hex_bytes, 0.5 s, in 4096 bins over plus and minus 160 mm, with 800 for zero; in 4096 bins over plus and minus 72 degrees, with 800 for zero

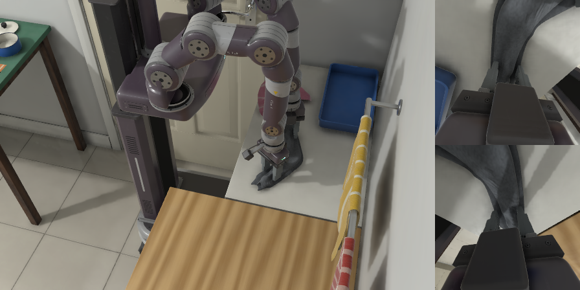R 122 1248 980, 1 100 0, 62 -1 -78, 40. L 189 1247 1138, 1 99 -11, -100 0 -6, 40. Base. Camera 2070, -3 75 66, 100 4 0

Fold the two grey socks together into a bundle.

7FC7F280080080080091C80181F8058047FB80193E800800800
